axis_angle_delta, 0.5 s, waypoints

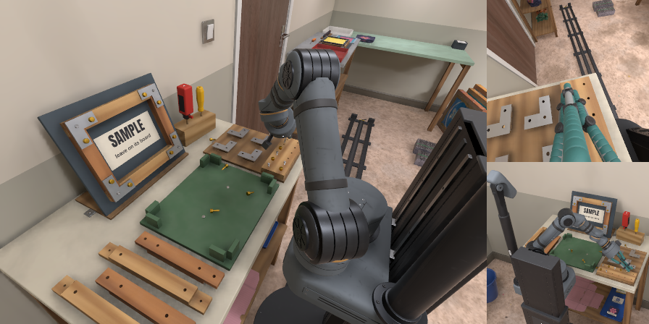R 332 -367 61, 0 -74 -67, -87 -34 37, 12. Base. Camera 124 487 582, 32 -72 -62, -89 -46 7

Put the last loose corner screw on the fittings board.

position: 0.0 0.1 0.0; rotation: 0.26 0.91 0.33 0.1; gripper: 0.9
base: 0.0 0.0 0.0
